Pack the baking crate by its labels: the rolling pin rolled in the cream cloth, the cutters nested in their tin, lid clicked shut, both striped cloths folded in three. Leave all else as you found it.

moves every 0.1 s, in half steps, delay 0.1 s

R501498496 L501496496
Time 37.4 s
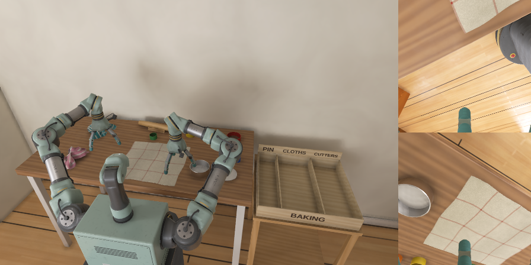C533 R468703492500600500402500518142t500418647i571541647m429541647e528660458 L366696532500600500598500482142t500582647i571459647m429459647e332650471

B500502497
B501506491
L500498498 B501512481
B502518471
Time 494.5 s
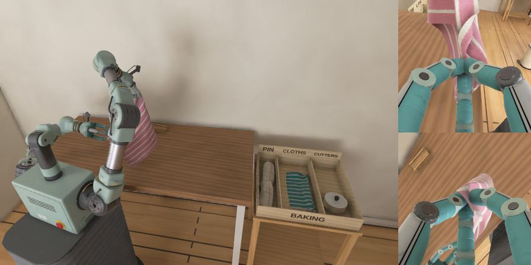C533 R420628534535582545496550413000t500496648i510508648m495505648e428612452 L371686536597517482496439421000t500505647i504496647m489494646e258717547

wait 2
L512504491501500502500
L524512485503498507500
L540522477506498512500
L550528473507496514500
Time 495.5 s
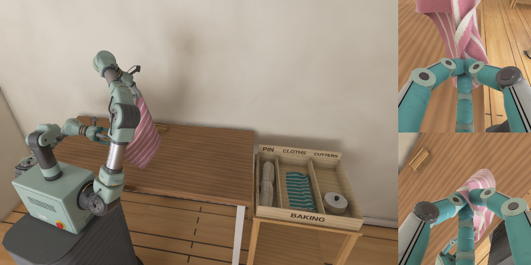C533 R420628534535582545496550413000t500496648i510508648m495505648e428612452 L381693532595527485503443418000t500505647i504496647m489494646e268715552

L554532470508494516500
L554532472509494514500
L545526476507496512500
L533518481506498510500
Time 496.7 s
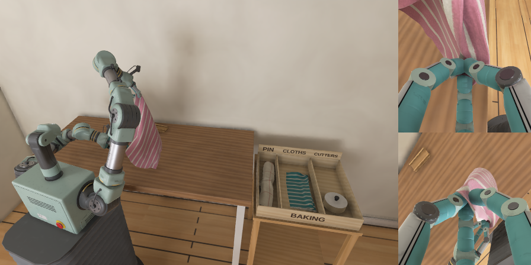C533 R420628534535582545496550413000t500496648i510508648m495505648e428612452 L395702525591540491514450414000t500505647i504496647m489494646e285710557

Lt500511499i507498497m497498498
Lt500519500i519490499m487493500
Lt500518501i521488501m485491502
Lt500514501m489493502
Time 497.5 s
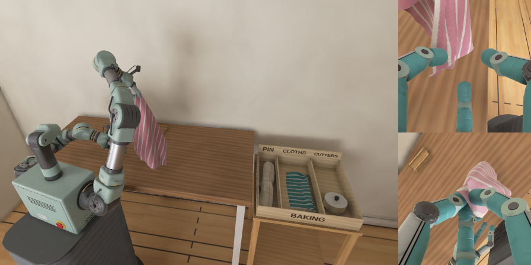C533 R420628534535582545496550413000t500496648i510508648m495505648e428612452 L395702525591540491514450414042t500529647i525485647m475485646e285710557

hold
hold
L499498498
L489492504499500498500
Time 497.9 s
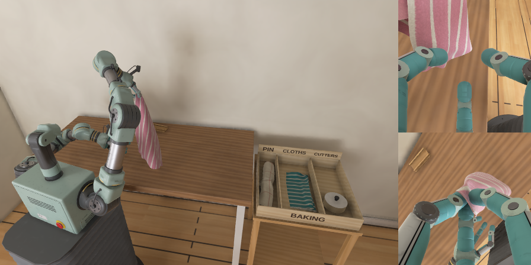C533 R420628534535582545496550413000t500496648i510508648m495505648e428612452 L395702525591540491514450414042t500529647i525485647m475485646e286710557

L477484511499500494500
L462476520498500491500
L451470525499500487500
L446468528499500487500
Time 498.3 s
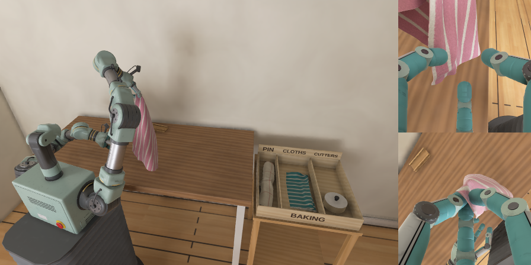C533 R420628534535582545496550413000t500496648i510508648m495505648e428612452 L393701527592539491513450415042t500529647i525485647m475485646e281711556

L444466530499500485500
L446466530499500487500
L447468533497500487500
L449470535495502485500
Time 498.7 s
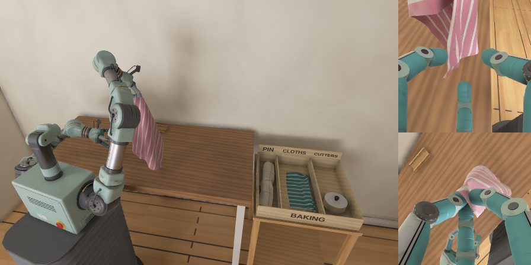C533 R420627534535582545496550413000t500496648i510508648m495505648e428612452 L383695532595531491508448415042t500529647i525485647m475485646e269712553

L450474540493504484500
L451476544492506482500
L453478542492506482500
L461480534493504484500
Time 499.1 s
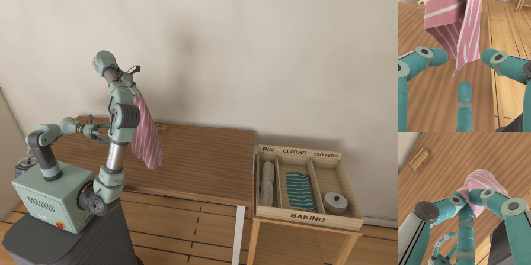C533 R420628534535582545496550413000t500496648i510508648m495505648e428612452 L374690539597522488502445417042t500529647i525485647m475485646e258715548

L472484524494502488500
L485490513
hold
hold
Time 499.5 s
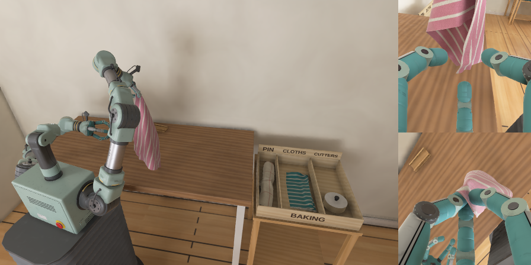C533 R420628534535582545496550413000t500496648i510508648m495505648e428612452 L368687544598514486496442419042t500529647i525485647m475485646e253719544

hold
hold
hold
hold
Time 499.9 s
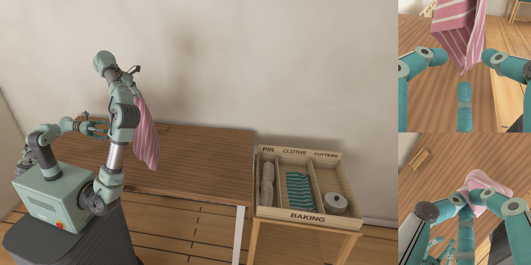C533 R420628534535582545496550413000t500496648i510508648m495505648e428612452 L368687545598513486496442419042t500529647i525485647m475485646e253719544

hold
hold
hold
hold
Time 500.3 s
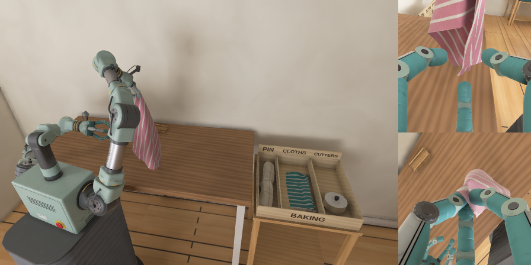C533 R420628534535582545496550413000t500496648i510508648m495505648e428612452 L368687545598514486496442419042t500529647i525485647m475485646e253719544

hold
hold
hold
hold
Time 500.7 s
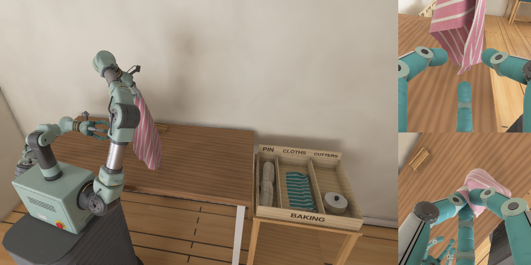C533 R420628534535582545496550413000t500496648i510508648m495505648e428612452 L368687545598514486496442419042t500529647i525485647m475485646e253719544

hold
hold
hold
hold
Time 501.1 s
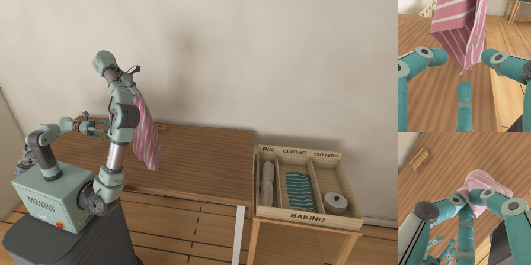C533 R420628534535582545496550413000t500496648i510508648m495505648e428612452 L368687545598514486496442419042t500529647i525485647m475485646e253719544

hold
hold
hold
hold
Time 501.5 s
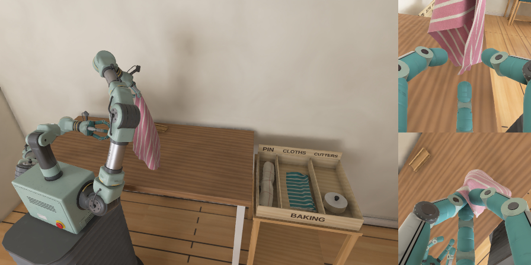C533 R420628534535582545496550413000t500496648i510508648m495505648e428612452 L368687545598514486496442419042t500529647i525485647m475485646e253719544

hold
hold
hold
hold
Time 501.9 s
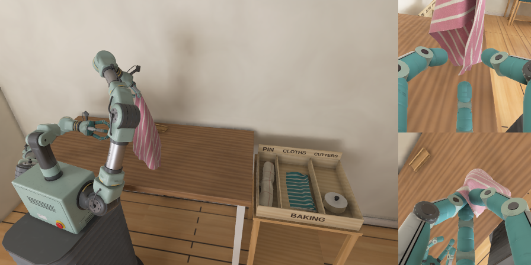C533 R420628534535582545496550413000t500496648i510508648m495505648e428612452 L368687545598514486496442419042t500529647i525485647m475485646e253719544

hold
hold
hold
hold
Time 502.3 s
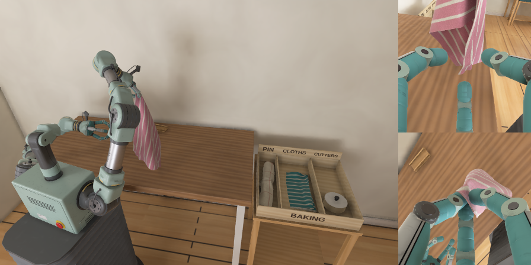C533 R420628534535582545496550413000t500496648i510508648m495505648e428612452 L368687545598514486496442419042t500529647i525485647m475485646e253719544

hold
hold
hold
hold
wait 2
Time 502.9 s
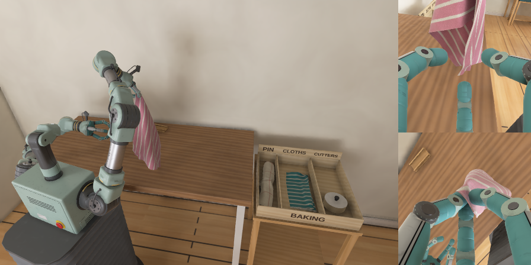C533 R420628534535582545496550413000t500496648i510508648m495505648e428612452 L368687545598514486496442419042t500529647i525485647m475485646e253719544

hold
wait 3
R501492496 L511498498499502494500t500502500i501499500m498499500
R501486496 L522500501499504487500
R501478496 L536504506497508479500
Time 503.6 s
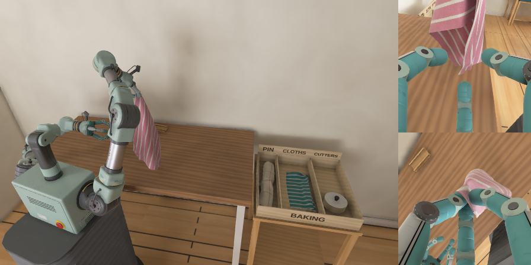C533 R420628534535582545496550413000t500496648i510508648m495505648e428612452 L368687545598514486496442419042t500529647i525485647m475485646e253719544

R501472496 L543506508496508472500
R501470496 L547506509495508470500
R501468496 L549506509495508468500
R501468494 L549506509495508468500
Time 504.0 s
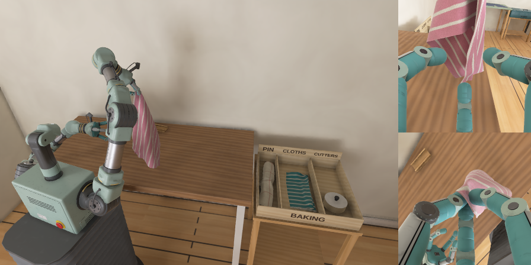C533 R420624534535582545496549413000t500496648i510508648m495505648e425611452 L374688546598499481484442420046t500531647i526484647m473484646e261729544

R501466494 L551506510497508469500
R501468496 L551506510497508469500
R500500498 L501498496500500500500
R500510498
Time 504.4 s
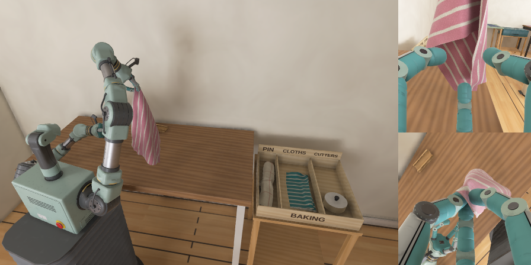C533 R420618534535582545496550413000t500496648i510508648m495505648e420610453 L380688548596486478474444422046t500531647i526484647m473484646e269738543

hold
hold
L501500496
L500498498500500500500
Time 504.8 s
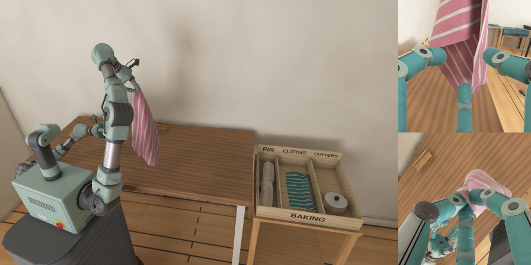C533 R420620534535582545496550413000t500496648i510508648m495505648e422610453 L380688548597486478474444422046t500531647i526484647m473484646e269738543

Le498494501
hold
Le488484506
hold
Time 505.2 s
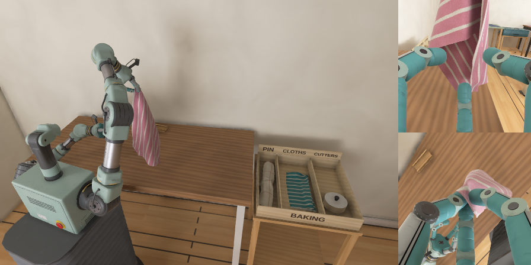C533 R420620534535582545496550413000t500496648i510508648m495505648e422610453 L380688548596486478474444422046t500531647i526484647m473484646e269737543

hold
hold
hold
hold
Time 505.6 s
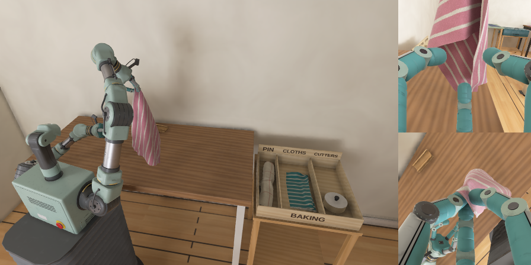C533 R420620534535582545496550413000t500496648i510508648m495505648e421610453 L380688548596486478474444422046t500531647i526484647m473484646e268736544

hold
hold
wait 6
R501494496 L501492496
R501484496e499488506 L501484496e504488501
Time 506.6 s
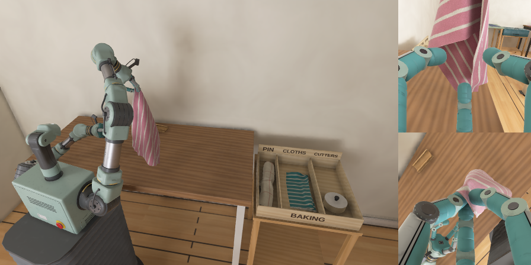C533 R420620534535582545496549413000t500496648i510508648m495505648e421610453 L380688548597486478474444422046t500531647i526484647m473484646e268736544

R501470496e501474506 L501470496e504474501
R501456496e501458506 L501456496e502460499
R501444496e498452508 L501444496e504450501
R501434496e489448510 L501434496e505442505
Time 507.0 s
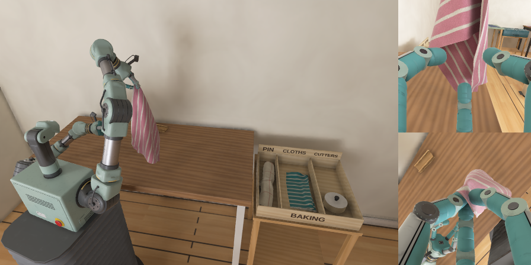C533 R420615534535582545496549413000t500496648i510508648m495505648e421607453 L380683548596486478474444422046t500531647i526484647m473484646e268732544

R501436496e491448510 L500436498e503442505
R501442496e494450509 L500442498e503446503
R501450496e501452506 L500450498e502452500
R501450496e501452506 L501448496e504452501
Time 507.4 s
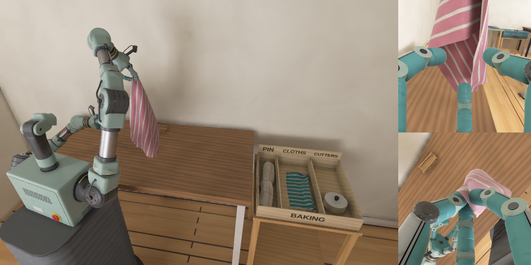C533 R420605534535582545496549413000t500496648i510508648m495505648e420598453 L380673548597486478474444422046t500531647i526484647m473484646e268722544

R501450496e501452506 L501448496e504452499
R501446496e499450506 L501446496e504450501
R501448496e501450506 L501448496e504452499
R501446496e501450506 L501446496e504450501
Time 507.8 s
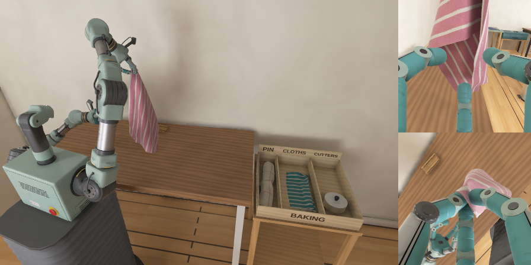C533 R420596534535582545496549413000t500496648i510508648m495505648e420589453 L380664548597486478474444422046t500531647i526484647m473484646e268714544

R501446496e501450506 L501446496e504450501
R501446496e500450508 L501444496e504448501
R501446496e501450506 L501446496e504448501
R501448496e503450507 L501448496e502450499
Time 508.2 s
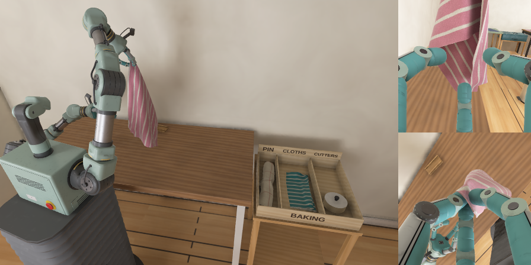C533 R420588534535582545496549413000t500496648i510508648m495505648e420580453 L380657548596486478474444422046t500531647i526484647m473484646e268705544

R501446496e501450506 L501446496e504450499
R501446496e501450506 L501446496e504450499
R501446496e501450506 L501444496e504448501
R501452496e505450505 L501450496e502452499
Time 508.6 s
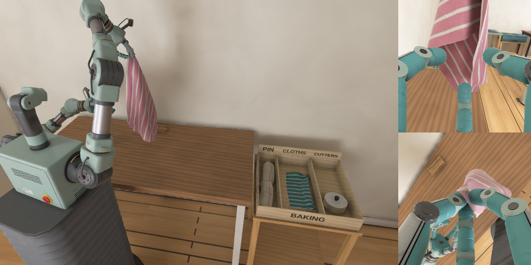C533 R420578534535582545496549413000t500496648i510508648m495505648e420572453 L380647548597486478474444422046t500531647i526484647m473484646e268696544

R501462496e514452503 L501460496e501460494
R501476496e512468503 L501476496e501474494
hold
hold
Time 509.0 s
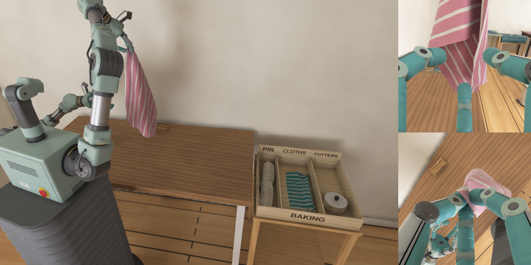C533 R420572534535582545496550413000t500496648i510508648m495505648e421563453 L380641548596486478474444422046t500531647i526484647m473484646e267688544

hold
L500494498
hold
R501496494
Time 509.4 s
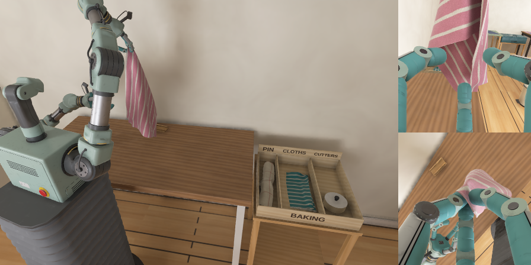C533 R420573534535582545496549413000t500496648i510508648m495505648e422563453 L380641548597486478474444422046t500531647i526484647m473484646e267688544

hold
L509500496499500496500
L519504498498502489500
L533512501498504483500
L542516504497506477500
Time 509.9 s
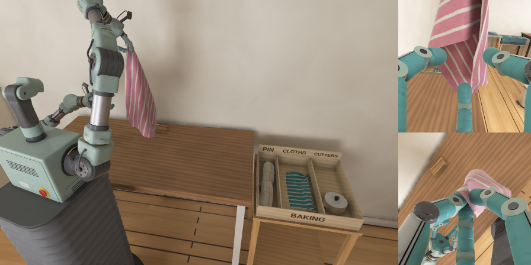C533 R420572534535582545496550413000t500496648i510508648m495505648e422563452 L381641548596484478472444422046t500531647i526484647m473484646e269690543

L548520505498508473500
L551520504497508470500
L551520504497506469500
L551520504497506470500
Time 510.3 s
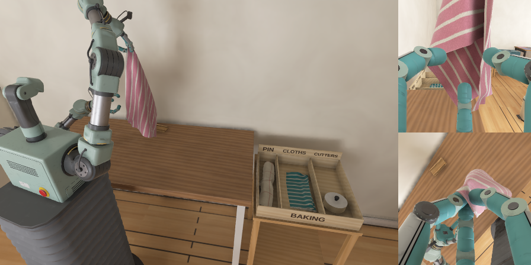C533 R420573534535582545496549413000t500496648i510508648m495505648e422563453 L387644550592472475463447424046t500531647i526484647m473484646e282702539

L551520504497506470500
L551518504497508470500
L549512499496506472500
L549502493497504479500
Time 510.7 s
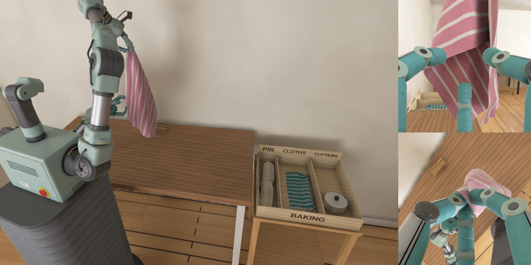C533 R420572534535582545496550413000t500496648i510508648m495505648e421563452 L395647551585455472451453426046t500531647i526484647m473484646e298712532

L548492487496504483500
L550486481495504486500
L548482480495504486500
L548482478494502488500
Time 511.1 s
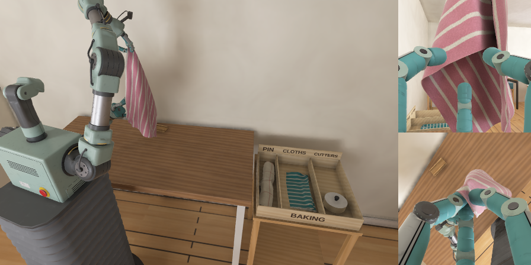C533 R421572534535582545496550413000t500496648i510508648m495505648e421563452 L405648550577443470442459429046t500531647i526484647m473484646e312715528

L544480479496502489500
L541476481496502491500
L530468485497502493500
L522458487
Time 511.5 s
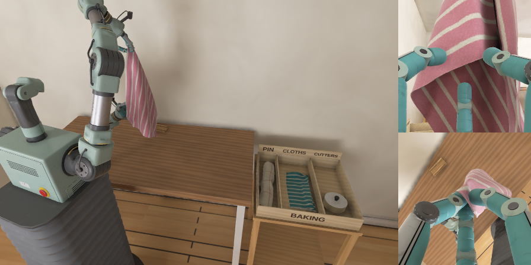C533 R421572534535582545496550413000t500496648i510508648m495505648e421563452 L412644547572437470438461431046t500531647i526484647m473484646e322714525

L511456490
L504462493
L501476496
hold
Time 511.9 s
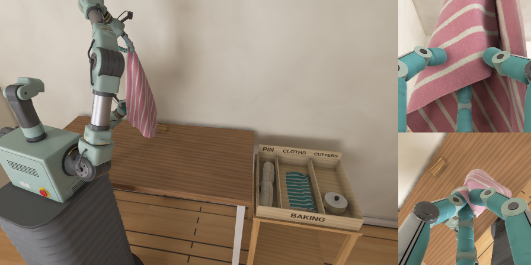C533 R421572534535582545496550413000t500496648i510508648m495505648e421563452 L416638545571436471437462432046t500531647i526484647m473484646e326712526

L499494498
hold
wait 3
L495496497
hold
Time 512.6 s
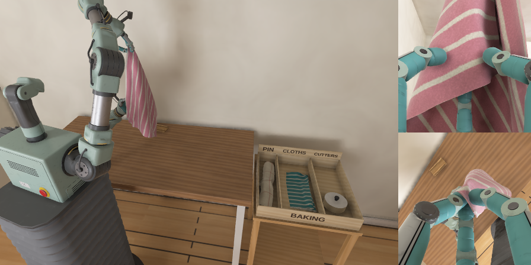C533 R421572534535582545496550413000t500496648i510508648m495505648e421563452 L416637545571436471437462432046t500531647i526484647m473484646e326711526

hold
hold
Lt500498500i498501500m501501500
Lt500494500i495503500m504502500
hold
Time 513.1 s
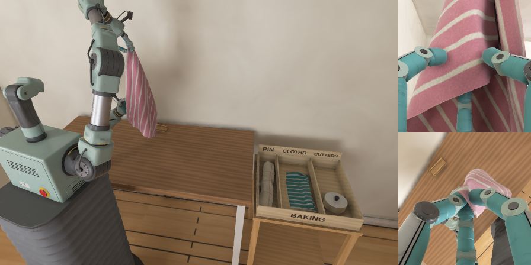C533 R421572534535582545496550413000t500496648i510508648m495505648e421563452 L416637545571436471437462432045t500531647i526485647m473484646e326711526

Lt500494500i495503500m504502500
Lt500494500i495503500m504502500
Lt500495500i495503500m504502500
Lt500494500i495503500m504503500
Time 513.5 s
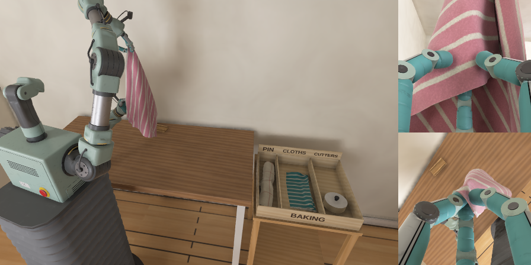C533 R421572534535582545496550413000t500496648i510508648m495505648e421563452 L416637545571436471437462432030t500522647i519488647m479487646e326711526

Lt500495500i495503500m504503500
Lt500495500i495503500m504503500
Lt500495500i495503500m504502500
Lt500495500i495503500m504502500
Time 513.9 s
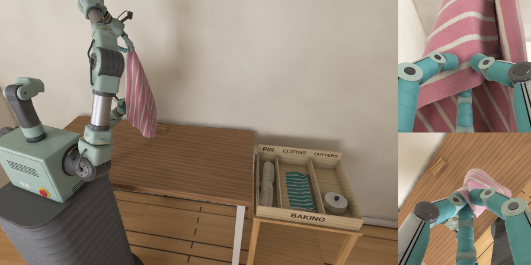C533 R421572534535582545496550413000t500496648i510508648m495505648e421563452 L416637545571436471437462432018t500515647i514492647m483490646e326711526

Lt500494500i495503500m504502500
Lt500494500i495504499m504502500
Lt500494500i495504499m504503500
Lt500494500i495503500m504503500
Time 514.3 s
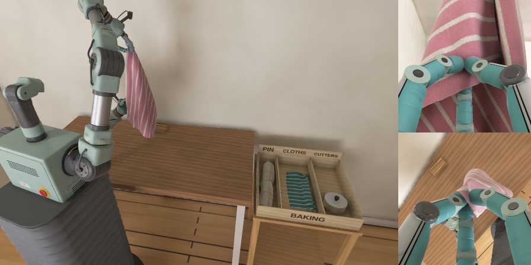C533 R421572534535582545496550413000t500496648i510508648m495505648e421563452 L416637545571436471437462432006t500509647i508495647m487492647e326711526

Lt500494500i495503500m505503500
Lt500493499i494504499m505503500
Li494504499m507504499
Lt500494497i494504497m506503497
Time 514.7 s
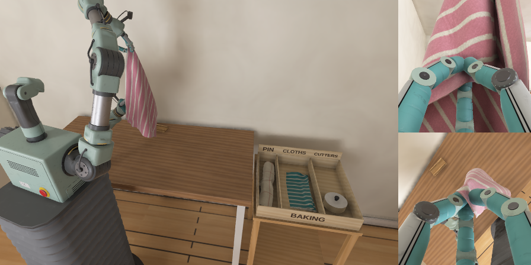C533 R421572534535582545496550413000t500496648i510508648m495505648e421563452 L416637545571436471437462432001t500505649i506496649m489494649e326711526

Lt500487493i485509491m514508492
Lt500482489i478513484m521512486
Lt500479487i475515481m524514483
hold
